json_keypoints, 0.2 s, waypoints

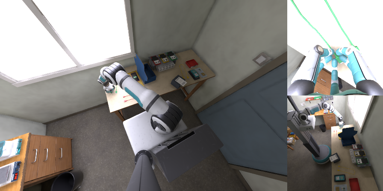R 677 244 866, 13 -5 -99, -92 36 -14, 21, tips 0 -17 145, 15 -5 144, 13 15 145, -13 14 145, -16 -5 144. Base. Camera 1 161 1824, 41 -21 -89, -44 -90 0
{"arm": {"points": [661.1, 250.1, 985.0, 695.7, 236.0, 869.1, 657.5, 251.0, 863.3], "thumb": [0.0, -16.9, 144.8], "index": [15.3, -4.7, 144.1], "middle": [13.3, 14.9, 144.9], "ring": [-12.6, 14.4, 145.3], "little": [-15.6, -5.1, 144.1]}, "base": [0.0, 0.0, 0.000]}

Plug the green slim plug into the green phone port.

{"arm": {"points": [661.3, 250.0, 984.8, 694.4, 236.6, 868.7, 659.2, 250.4, 863.3], "index": [15.3, -4.7, 143.7], "middle": [10.4, 13.9, 143.9], "ring": [-10.2, 13.7, 143.8], "little": [-14.8, -5.0, 143.7]}}
